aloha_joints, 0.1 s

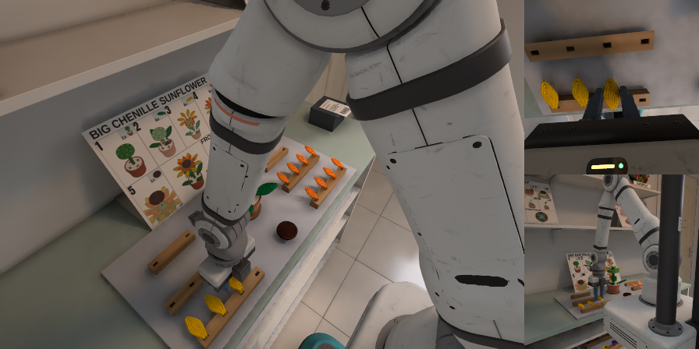R joints -10 31 135 0 13 9, 423 62 60, 1 0 -100, 2 -100 0, 27. Torso joints 581. Base. Camera 218 222 644, 43 -55 -71, -78 -63 2
[-0.170, 0.546, 2.351, -0.006, 0.235, 0.153, 0.24, 0.581, 0.000, 0.000, 0.000]

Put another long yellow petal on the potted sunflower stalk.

[-0.139, 0.488, 2.342, -0.002, 0.303, 0.084, 0.00, 0.581, 0.000, 0.000, 0.000]
